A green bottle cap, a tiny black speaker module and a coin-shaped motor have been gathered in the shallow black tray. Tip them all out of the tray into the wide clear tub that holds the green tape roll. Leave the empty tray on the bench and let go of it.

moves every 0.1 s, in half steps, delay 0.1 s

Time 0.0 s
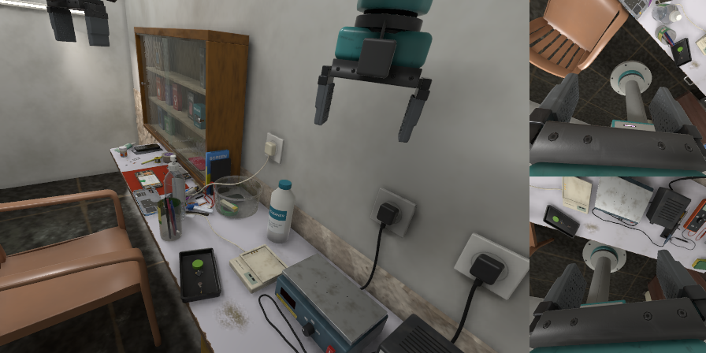C526 R534521335500600500591500458094 L405507406500600500591500458094

hold
R492512500497504503500
R479530501494508508460
R465550503488514514460
R452566504487520518460
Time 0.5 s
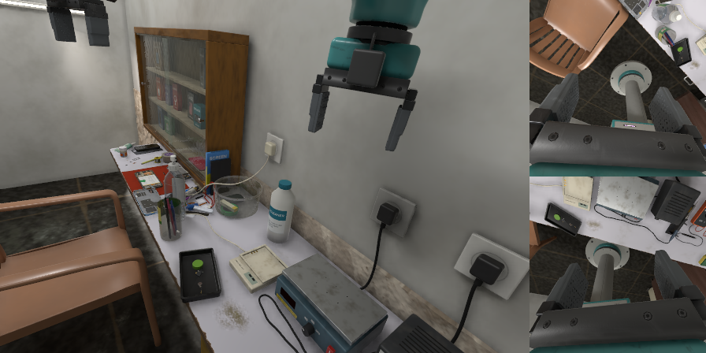C526 R530527335494600495588503452080 L405507406500600500591500458094

R445574505485522519460
R443576504484524521460
R443576504482524522464
R443576504481524521500
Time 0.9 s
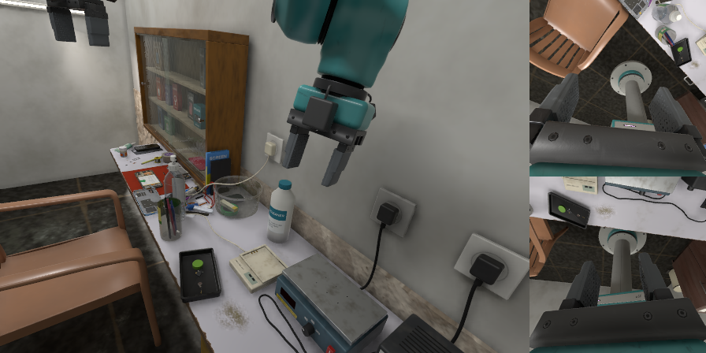C526 R517544336477596486577509437044 L405507406500600500591500458094

R443574507482524519500
R442576505484524521500
R443574504484524521500
R442574505482524519500
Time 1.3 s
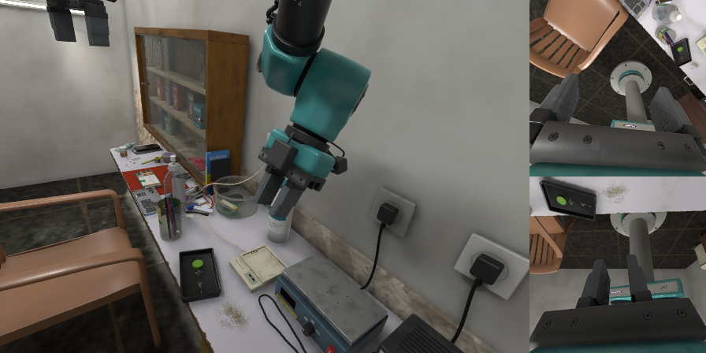C526 R505560337460589479562510423026 L405507406500600500591500458094

R442574505482524519500
R442574505484524518500
R442574505482524519500
R445572505482524519500
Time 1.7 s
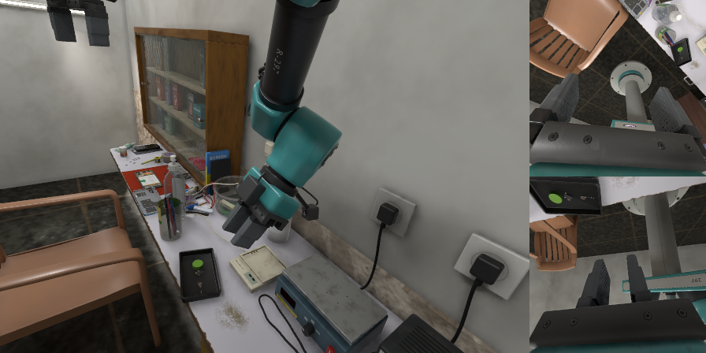C526 R492576339444579477546507411026 L405507406500600500591500458094

R447570505484524518500
R449562504487522515500
R457552504488518514500
R470538503491512511500
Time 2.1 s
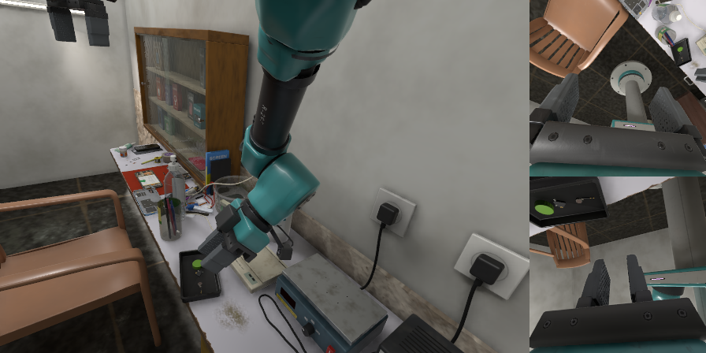C526 R481590340431569479531501405026 L405507406500600500591500458094

R483522502496506507500
hold
R500502500500502500500
hold
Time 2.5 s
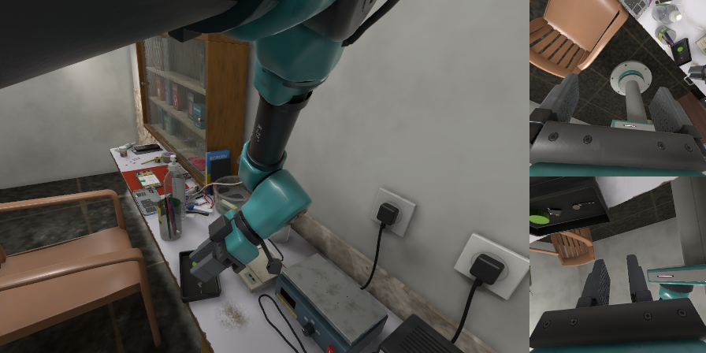C526 R479593340428567480527500404026 L405507406500600500591500458094

R500500500
R501510501500498500500
R503526506
R504542507500498500500
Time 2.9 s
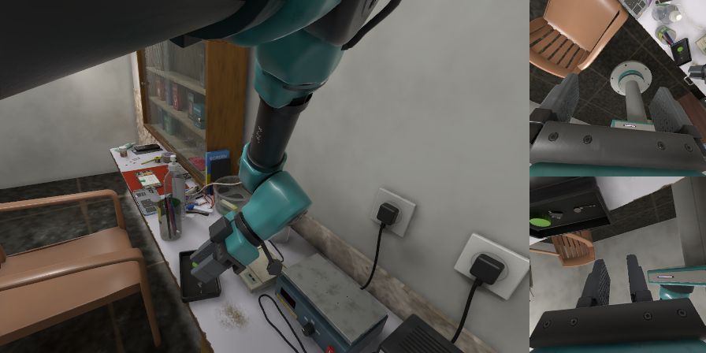C526 R479595341428567479528500404026 L405507406500600500591500458094

R505552506
R503552503
R501544501
R500532500
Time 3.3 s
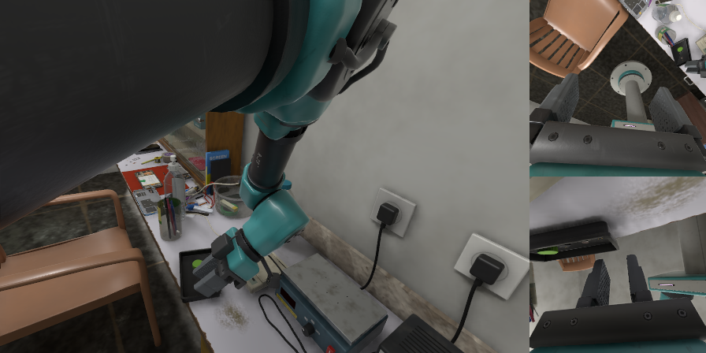C526 R480606341429567479529500404026 L405507406500600500591500458094

R500522500
R500512500
hold
hold
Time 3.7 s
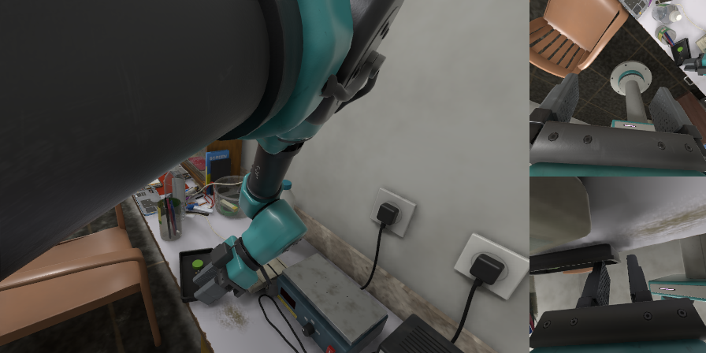C526 R480609342429567479529500404026 L405507406500600500591500458094

R500500500500498500490
R494504500
R490506498
R493504498
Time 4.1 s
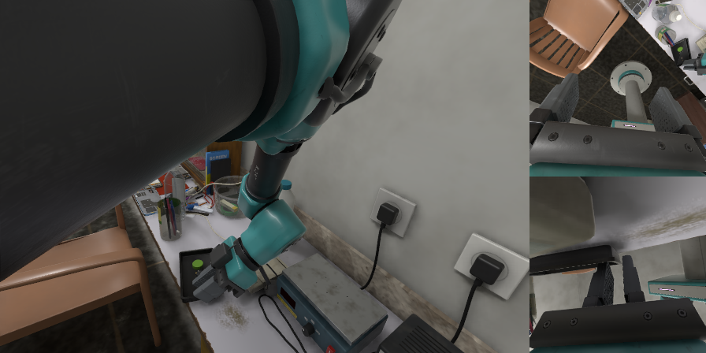C526 R479610341429567478529500404016 L405507406500600500591500458094

hold
R500500500500500500484
hold
hold
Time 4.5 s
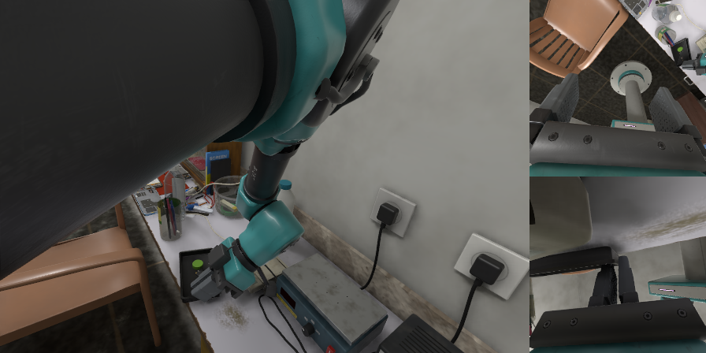C526 R479610341429567478529500404002 L405507406500600500591500458094

hold
R500498500
R500492500
R499484501
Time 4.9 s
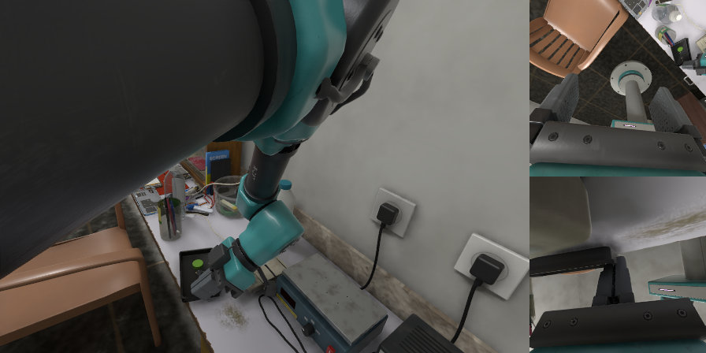C526 R479609341429567478529500404001 L405507406500600500591500458094

R504478507502496496500
R511474515503490494500
R516468523502484493500
R520466528502478490500
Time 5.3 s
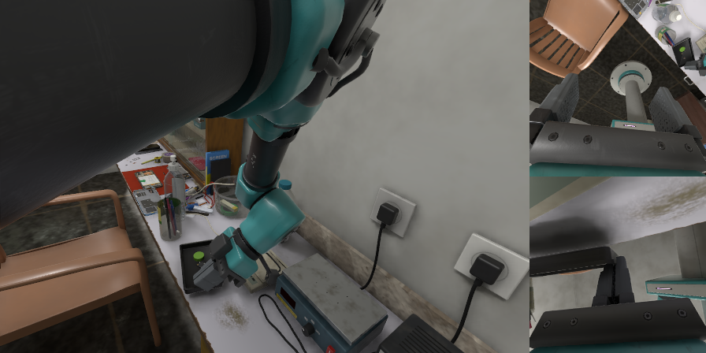C526 R481604344433569474536500407001 L405507406500600500591500458094

R517468527502480490500
R513476520502484493500
R508488512
hold
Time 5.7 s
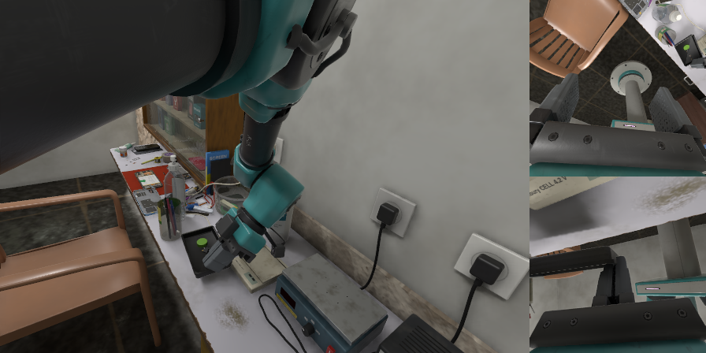C526 R484598349440573468546499411001 L405507406500600500591500458094

hold
R499500499
R501498501501498499500
R508488512502492496500
R515476525500484492500
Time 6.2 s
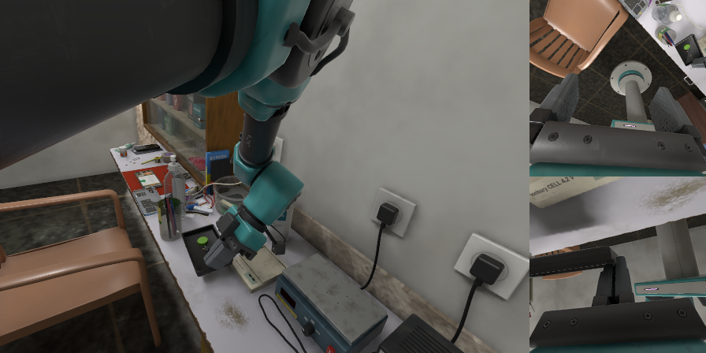C526 R485597350442574467549499413001 L405507406500600500591500458094

R523464539502474487500
R530456549503468483500
R532454555503468480500
R532456560503468480500
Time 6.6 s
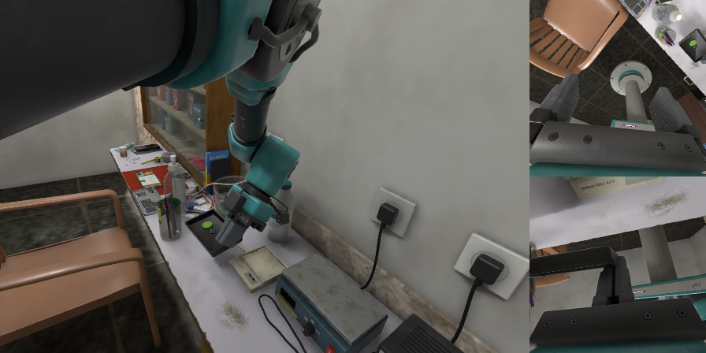C526 R491589360459581457566493425001 L405507406500600500591500458094

R530460565506468480500
R528464567508468479500
R526468569509468478500
R525472570509468478500
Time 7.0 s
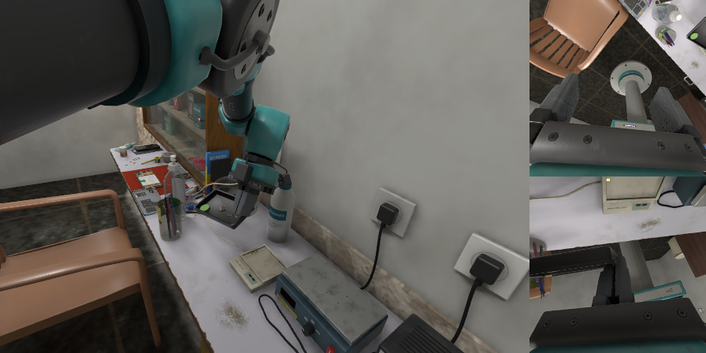C526 R497580374483587454580485442001 L405507406500600500591500458094

R520474569511470476500
R519478567512472475500
R516478564512474475500
R514480558514474474500
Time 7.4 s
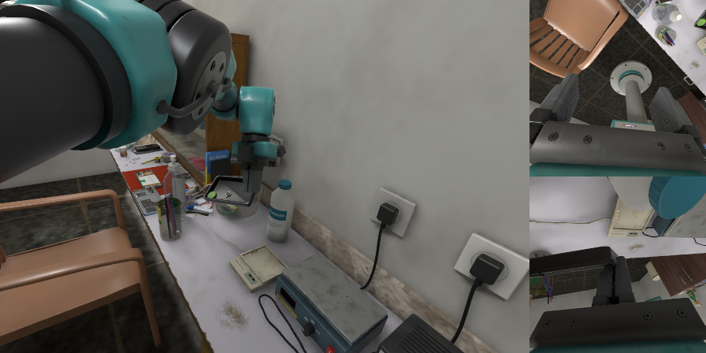C526 R502575388508591460587474458001 L405507406500600500591500458094

R511480556515476472500
R510480554517480471500
R508482553518482469500
R507480551519484468500
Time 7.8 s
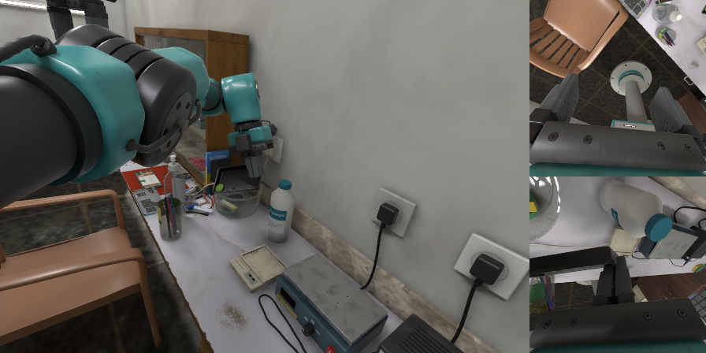C526 R504570399533591474586459468001 L405507406500600500591500458094

R504480551521486470500
R503482550522488468500
R501484545524488470500
R499484542524490470500
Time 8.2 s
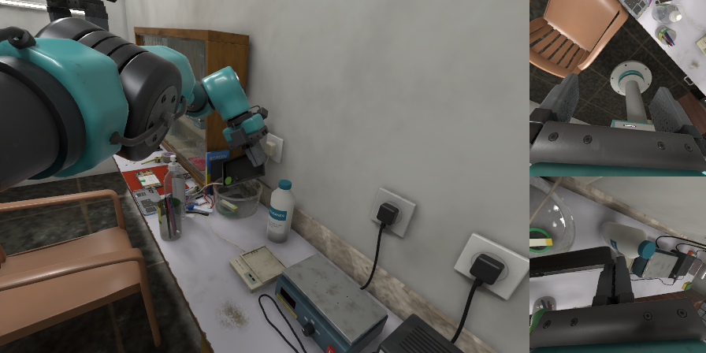C526 R505566410556583492577445468001 L405507406500600500591500458094

R499484537525492471500
R496490531525490471500
R498488521526492473500
R495496513528492474500
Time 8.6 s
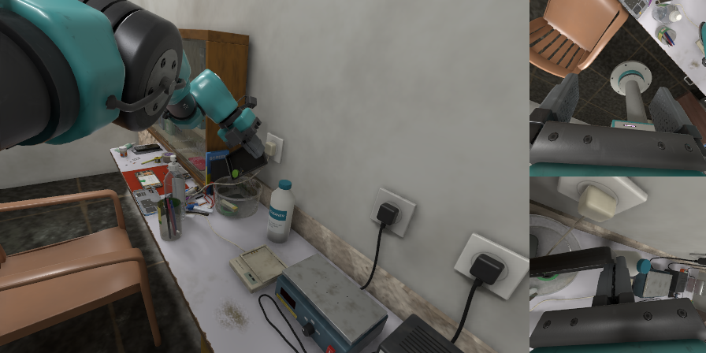C526 R504563416572568509566435461001 L405507406500600500591500458094

R496496504528492474500
R493500498526492478500
R493504496525492482500
R496506493523490484500
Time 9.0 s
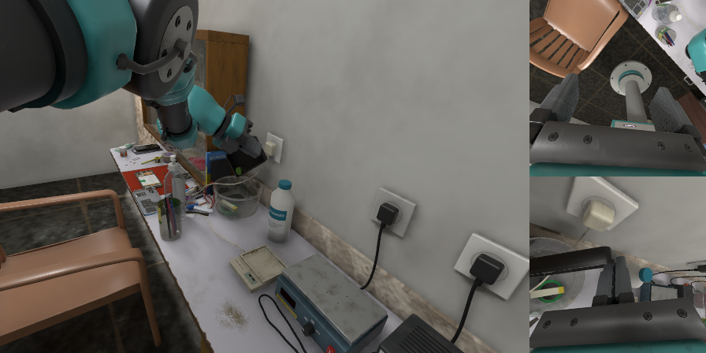C526 R503563416582552526557433452001 L405507406500600500591500458094

R496506490523490484500
R498506489523490487500
R498508489522490488500
R500508489522490488500
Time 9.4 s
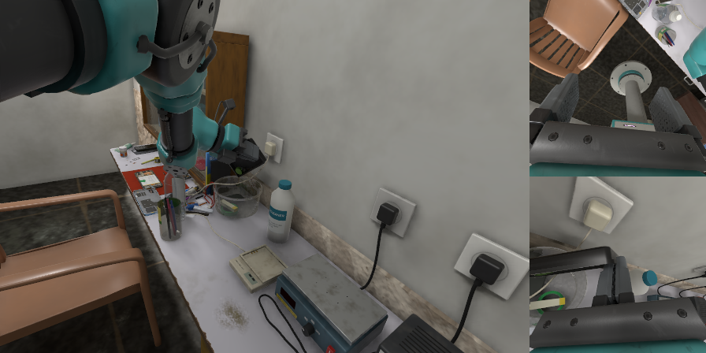C526 R502564414584537540554436445001 L405507406500600500591500458094

R500510489522488488500
R502510490522486488500
R500508492522486491500
R502508490522488491500
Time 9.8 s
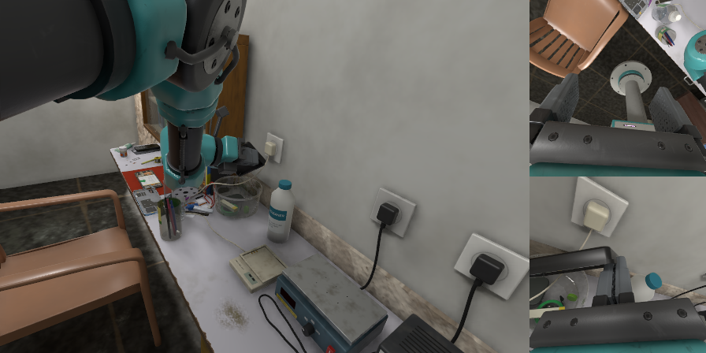C526 R502566412582522553554441440001 L405507406500600500591500458094

R502506493519490491500
R503508494513492493500
R503504497507494496500
R500500500503498497500
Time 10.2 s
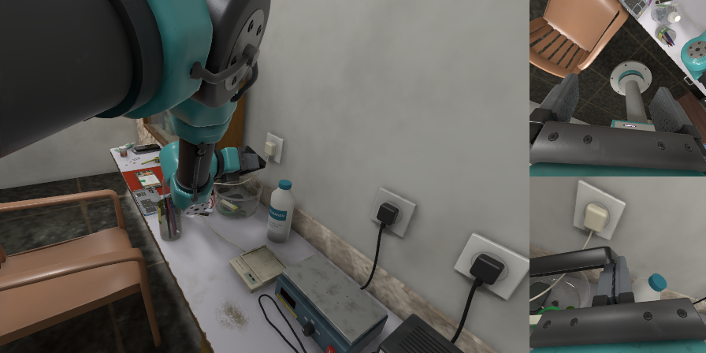C526 R502567410580512559555444438001 L405507406500600500591500458094

hold
hold
R501496501494504505500
R501494507487510509500
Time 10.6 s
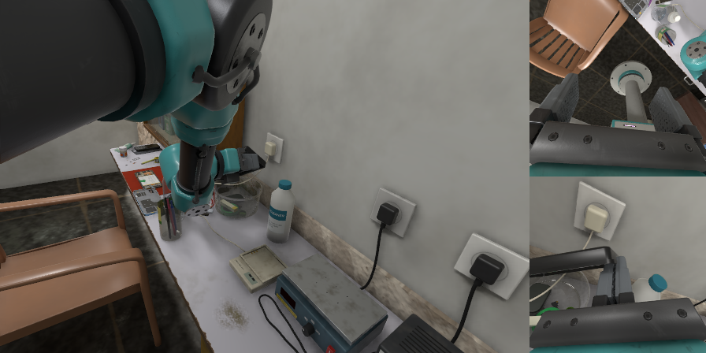C526 R502567411580514558555444438001 L405507406500600500591500458094

R501492510481516515500
R501494510477518519500
R504492510475520520500
R501492510475520520500
